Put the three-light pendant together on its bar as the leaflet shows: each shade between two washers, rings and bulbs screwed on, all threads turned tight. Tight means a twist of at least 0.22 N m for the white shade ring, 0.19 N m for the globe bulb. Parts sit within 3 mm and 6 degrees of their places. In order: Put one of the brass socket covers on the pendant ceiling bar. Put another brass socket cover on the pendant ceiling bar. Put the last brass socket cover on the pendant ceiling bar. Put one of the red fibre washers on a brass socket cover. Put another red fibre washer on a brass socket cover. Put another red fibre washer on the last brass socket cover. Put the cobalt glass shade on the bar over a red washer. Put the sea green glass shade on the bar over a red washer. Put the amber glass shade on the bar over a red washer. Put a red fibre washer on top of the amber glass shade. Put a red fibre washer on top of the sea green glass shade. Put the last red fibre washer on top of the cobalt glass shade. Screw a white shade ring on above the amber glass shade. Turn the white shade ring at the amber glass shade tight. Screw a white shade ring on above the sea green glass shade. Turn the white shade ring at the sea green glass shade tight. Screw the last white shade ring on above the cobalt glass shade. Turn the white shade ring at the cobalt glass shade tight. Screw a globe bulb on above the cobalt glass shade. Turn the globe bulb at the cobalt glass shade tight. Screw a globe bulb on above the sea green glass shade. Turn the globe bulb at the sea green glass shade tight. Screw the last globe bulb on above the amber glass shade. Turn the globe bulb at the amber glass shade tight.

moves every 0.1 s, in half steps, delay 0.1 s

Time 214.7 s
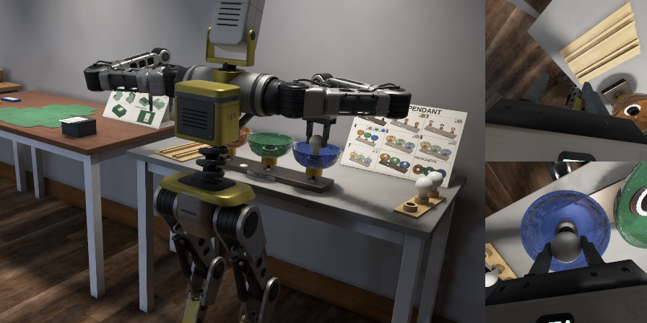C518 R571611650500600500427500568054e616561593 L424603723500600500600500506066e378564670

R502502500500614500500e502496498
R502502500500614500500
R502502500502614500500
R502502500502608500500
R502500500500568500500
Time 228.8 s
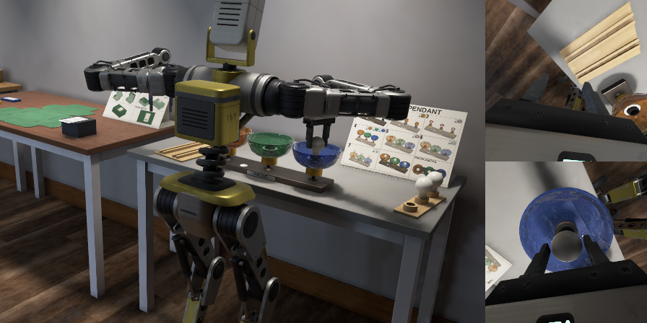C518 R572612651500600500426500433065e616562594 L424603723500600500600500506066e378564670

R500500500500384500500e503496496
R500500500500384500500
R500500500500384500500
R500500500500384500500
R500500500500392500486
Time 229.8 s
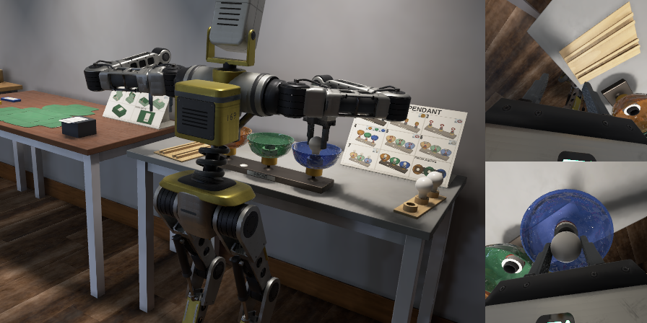C518 R572612651500600500561500421054e616562594 L424603723500600500600500506066e378564670

R500500500500594500500
R500500500500616500500
R500500500500618500500
R500500502500618500500
R500500502500618500500e503496496
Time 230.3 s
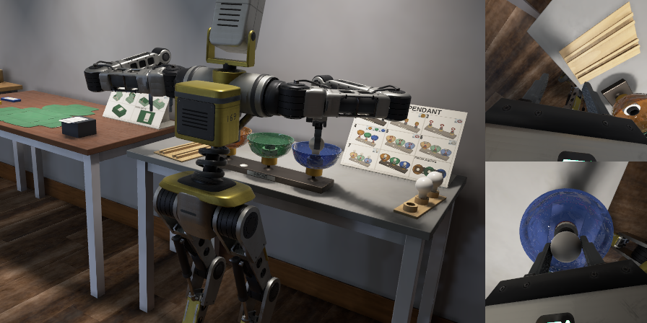C518 R572612651500600500476500403054e616562594 L424603723500600500600500506066e378565670

R500500502500620500500
R500500502500620500500
R500500502500618500500
R500500502502618500500
R502500502502620500500e501494496
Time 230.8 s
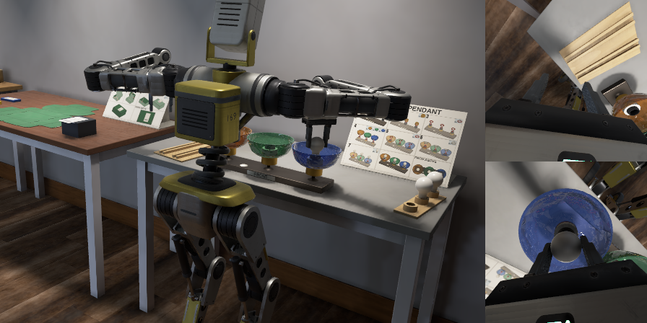C518 R572613650500600500402500478054e616562594 L424603723500600500600500506066e378564670

R502500502500620500500
R502500502500618500500
R502500502500618500500
R502500502500618500500
R502500502500616500500e500494502
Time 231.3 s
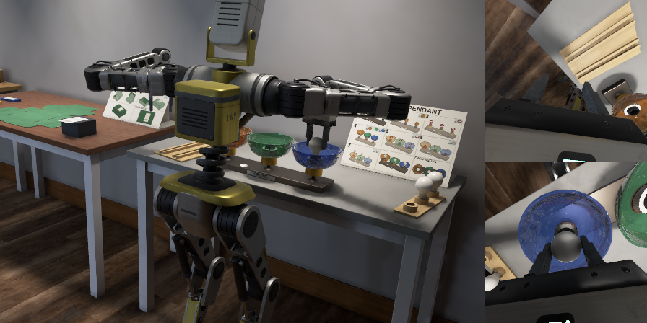C518 R571613651500600500437500578054e616562593 L424603723500600500600500506066e378564670

R504500503500606498500
R504500503500590498500
R504500503500566498500
R504500503500546500500
R502500500500526500500
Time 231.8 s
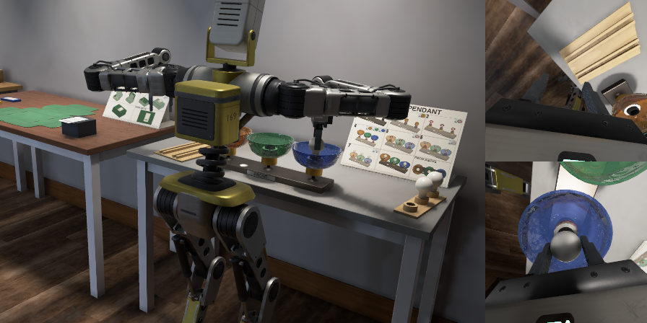C518 R572613651500600500508500600054e616561594 L424603723500600500600500506066e378564670

R500500502
hold
hold
R500500502502504500511
hold
R498500500500502500500
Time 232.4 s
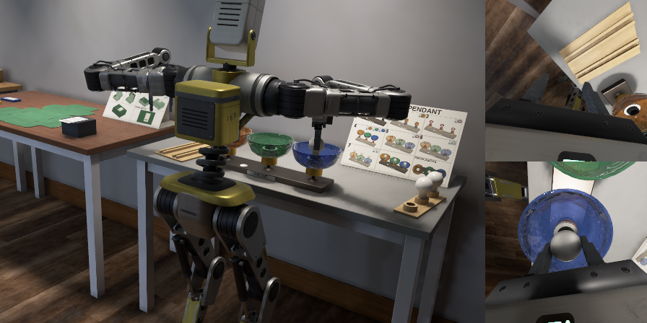C518 R572613651500600500518500598054e616562593 L424603723500600500600500506066e378564670

hold
R500486500
R500460500
R507442497500484500510
R519438493500454500500
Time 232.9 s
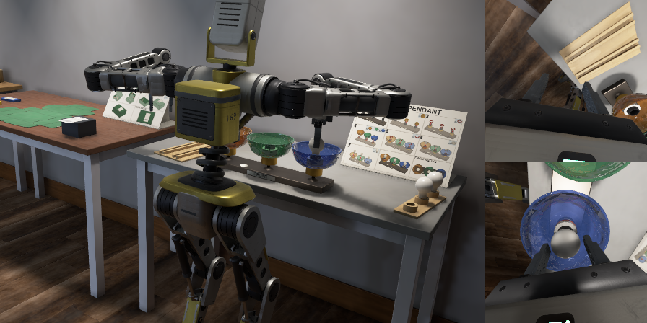C518 R572611651500600501519499598065e616560594 L424603723500600500600500506066e378564670

R537452485500428500500
R556476478498410500500
R571498472498402500500e500502435
R577510469500402500500
R580514468500402500500
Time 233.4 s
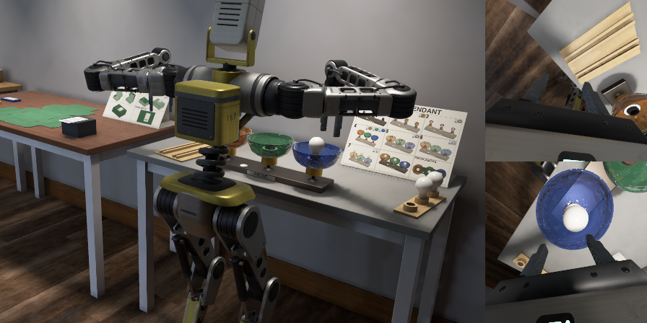C518 R581599647500600500463500593075e616558583 L424603723500600500600500506066e378564670

R580518466500402500500
R582520466500402500500
R586522467500404498500
R586524467500404498500
R586524467500402500500
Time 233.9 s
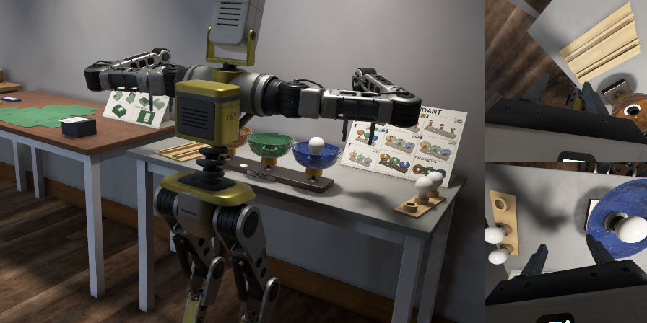C518 R606604637499600500402499519075e613560566 L424603723500600500600500506066e378564670

R584522464500402500500
R586522465500402498500
R586524467500402498500
R586524467500402500500
R584522466500402500500
